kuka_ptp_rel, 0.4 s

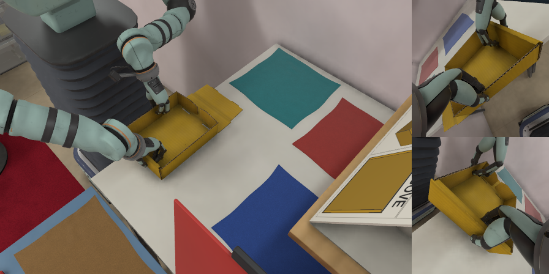R joints 71 42 -96 76 -77 43 112, 474 -120 21, -1 -13 -99, 3 99 -13, 18, tips 12 27 103, 16 56 104, 4 58 104. L joints 32 13 -54 105 53 -125 113, 364 4 46, -24 -1 -97, -97 -8 24, 1, tips 13 -33 104, 18 -46 105, 5 -47 105. Torso joints 313. Base. Camera 915 -334 780, -42 41 -81, 71 71 -1

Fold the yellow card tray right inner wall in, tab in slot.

R: PTP_REL {A1 -0.32, A2 0.77, A3 0.11, A4 0.36, A5 0.15, A6 0.04, A7 -0.67}
R: GRIP(0.0)
R: SET_thumb({thumb_x 0.5, thumb_y 1.6, thumb_z 0.0})
R: SET_index({index_x 0.3, index_y -3.6, index_z -1.3})
R: SET_middle({middle_x -0.1, middle_y -5.2, middle_z -0.5})
L: PTP_REL {A1 -0.05, A2 -0.02, A3 -0.01, A4 0.09, A5 -0.01, A6 -0.11, A7 0.07}
L: GRIP(15.4)
L: SET_thumb({thumb_x -0.3, thumb_y 10.3, thumb_z 0.1})
L: SET_index({index_x 0.0, index_y -8.1, index_z 0.3})
L: SET_middle({middle_x -0.5, middle_y -7.6, middle_z 0.3})
